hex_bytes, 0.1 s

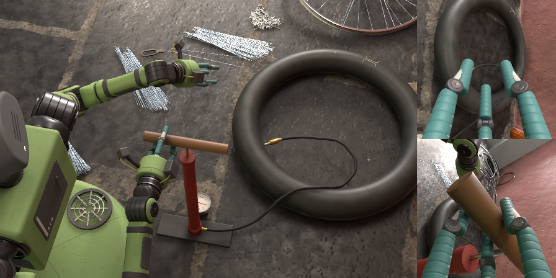R -146 1431 857, 21 14 97, 3 -99 14, 39. L -30 1606 1188, 66 62 43, 52 -79 34, 38. Camera 2007, -2 86 51, 100 2 0

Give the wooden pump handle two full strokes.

8019197DC800800800FD6800800800800800800A11
